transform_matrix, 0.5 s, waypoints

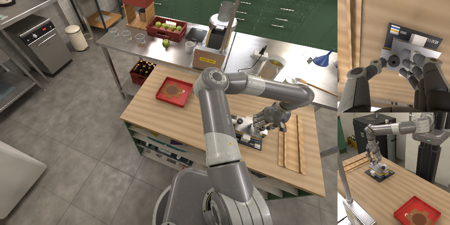R 542 -239 967, 0 0 -100, -9 100 0, 43, tips 0 -32 176, 30 28 178, 0 34 178, -30 29 178. Base. Camera 8 175 1730, 53 14 -83, 26 -97 0
matrix: -0.996 -0.092 0.005 0.542 -0.092 0.996 -0.002 -0.239 -0.004 -0.002 -1.000 0.967; gripper: 0.043; thumb: 0.000 -0.032 0.176; index: 0.030 0.028 0.178; middle: 0.000 0.034 0.178; ring: -0.030 0.029 0.178
base: 0.000 0.000 0.000

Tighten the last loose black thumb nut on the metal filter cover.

matrix: -0.499 -0.867 -0.001 0.543 -0.867 0.499 -0.003 -0.240 0.003 0.000 -1.000 0.971; thumb: 0.000 -0.035 0.176; index: 0.030 0.032 0.178; middle: 0.000 0.032 0.178; ring: -0.030 0.032 0.178
base: 0.000 0.000 -0.001
